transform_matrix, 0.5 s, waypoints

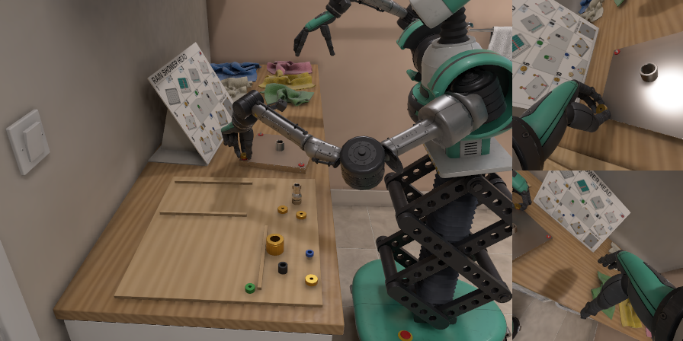R 401 -327 238, 0 0 -100, 100 0 0, 96, tips 15 -12 123, 21 106 124, 4 106 125, -13 107 122, -28 104 102. L 610 47 35, -1 0 -100, -46 89 0, 9, tips 29 -36 123, 25 -65 126, 5 -56 123, -10 -41 57, -21 -40 52. Base. Camera 446 1185 625, 10 -87 -49, -100 -10 -3
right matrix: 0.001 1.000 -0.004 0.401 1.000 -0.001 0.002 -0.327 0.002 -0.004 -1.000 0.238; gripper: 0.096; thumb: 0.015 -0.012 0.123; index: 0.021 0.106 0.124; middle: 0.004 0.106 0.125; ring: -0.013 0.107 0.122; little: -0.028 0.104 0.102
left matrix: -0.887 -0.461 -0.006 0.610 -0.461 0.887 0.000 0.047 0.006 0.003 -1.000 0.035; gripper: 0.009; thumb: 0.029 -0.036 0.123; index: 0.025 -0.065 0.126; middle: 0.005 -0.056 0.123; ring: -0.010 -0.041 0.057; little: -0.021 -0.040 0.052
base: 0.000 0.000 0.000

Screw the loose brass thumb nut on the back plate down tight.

right matrix: 0.000 1.000 -0.003 0.400 1.000 0.000 0.003 -0.328 0.003 -0.003 -1.000 0.239
left matrix: -0.988 -0.156 0.000 0.610 -0.156 0.988 -0.006 0.046 0.001 -0.006 -1.000 0.035; gripper: 0.013; thumb: 0.028 -0.033 0.123; index: 0.025 -0.066 0.126; middle: 0.006 -0.058 0.123; ring: -0.010 -0.041 0.058; little: -0.022 -0.040 0.052
